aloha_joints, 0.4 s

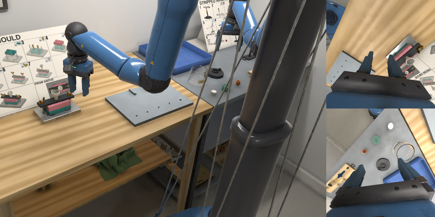R joints 15 12 99 0 -111 2, 486 -325 198, 0 0 -100, 30 96 0, 94. L joints 32 2 104 0 -106 -79, 392 408 156, 0 0 -100, 73 68 0, 42. Torso joints 845. Base. Camera -693 681 844, 71 -42 -56, -45 -89 10
[0.554, 0.040, 1.808, 0.000, -1.851, -1.374, 0.45, 0.265, 0.206, 1.732, 0.004, -1.939, 0.037, 1.00, 0.845, 0.000, 0.000, 0.000]

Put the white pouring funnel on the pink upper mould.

[0.552, 0.034, 1.816, 0.000, -1.855, -1.372, 0.45, 0.265, 0.206, 1.733, 0.005, -1.939, 0.037, 1.00, 0.845, 0.000, 0.000, 0.000]
